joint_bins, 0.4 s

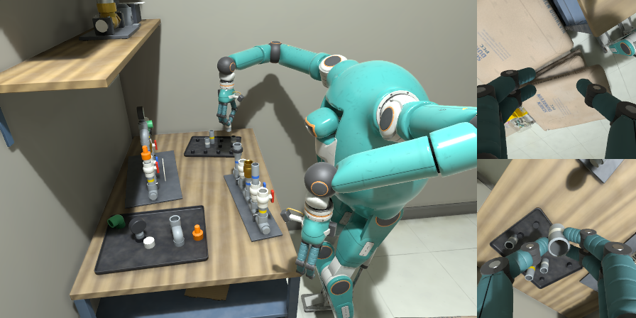R joints 77 79 -63 106 95 -88 -4, 444 -319 199, 1 0 -100, 67 74 1, 14, tips 0 -16 144, 12 16 146, -12 16 146. L joints 23 111 -33 122 -80 63 -99, 304 444 143, 0 -1 -100, -59 -81 1, 48, tips 0 33 145, 12 -32 146, -12 -32 147. Torso joints 481. Base. Camera 522 987 745, -8 -87 -49, -99 10 -3

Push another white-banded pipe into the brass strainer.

161 93 130 142 139 107 184 0 128 131 126 128 126 126 128 126 126 128 129 128 128 129 127 128 97 128 128 128 128 128 128 128 128 128 128 128 128 128
